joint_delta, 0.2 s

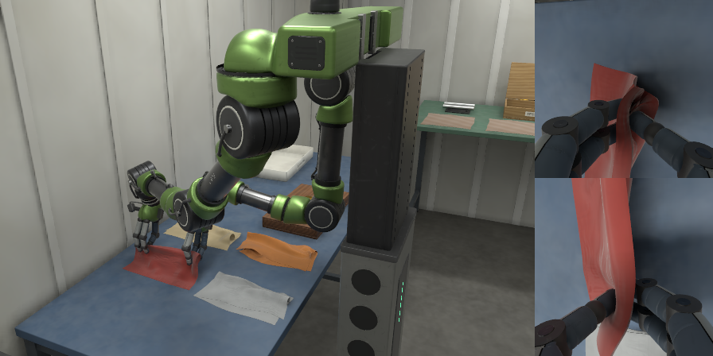R joints -4 -5 106 61 -89 101, 440 -47 911, 4 37 -93, -2 -93 -37, 0, tips 0 -10 145, 12 3 147, -12 2 147. L joints -29 38 54 14 -83 117, 616 -51 909, 3 40 -91, -1 -91 -40, 0, tips 0 12 146, 12 -4 147, -12 -2 147. Torso joints 698. Base. Camera -304 1018 1690, 39 -84 -38, -91 -42 -1

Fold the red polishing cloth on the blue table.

R532496483522484468500t500522488i500482490m500483491 L482525441481531512500t500478489i500517491m500518490 B500500500
